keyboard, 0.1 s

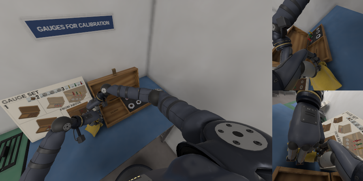R -291 573 343, -7 99 -11, -95 -10 -28, 0, tips 17 46 121, 25 59 125, 5 55 124, -10 43 56, -22 42 51. L -249 572 277, -2 99 16, -66 10 -75, 0, tips 17 -45 121, 24 -60 125, 7 -58 125, -10 -43 56, -22 -42 51. Base. Camera 644, 0 70 71, 100 0 0

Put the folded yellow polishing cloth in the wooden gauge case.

R> d8 r2 w11 e1 L> d7 r2 w11 q1
